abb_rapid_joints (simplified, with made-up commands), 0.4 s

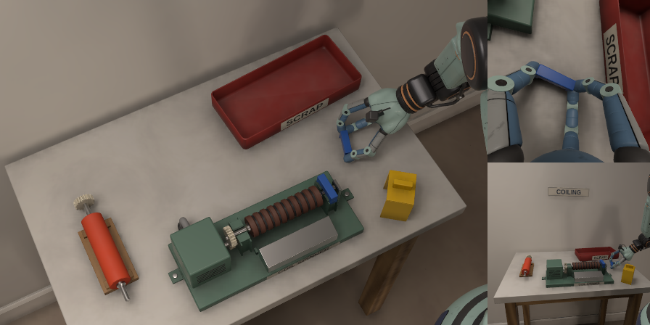R joints 68 54 101 73 55 -63, 312 -401 817, 65 28 -71, 40 -92 1, 35, tips 0 -53 149, 6 10 142, -4 10 142. Torso joints 279. Base. Camera 284 392 2109, 14 -45 -88, -96 -29 -1
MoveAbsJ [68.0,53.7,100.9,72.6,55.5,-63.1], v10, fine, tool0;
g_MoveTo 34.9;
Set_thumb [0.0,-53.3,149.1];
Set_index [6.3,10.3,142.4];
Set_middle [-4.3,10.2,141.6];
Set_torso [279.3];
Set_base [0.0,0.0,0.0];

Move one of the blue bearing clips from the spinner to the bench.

MoveAbsJ [68.0,53.8,100.8,72.5,55.4,-63.0], v10, fine, tool0;
g_MoveTo 65.4;
Set_thumb [0.0,-84.1,143.8];
Set_index [10.0,12.4,142.0];
Set_middle [-16.2,16.3,145.3];
Set_base [0.0,-0.1,0.0];
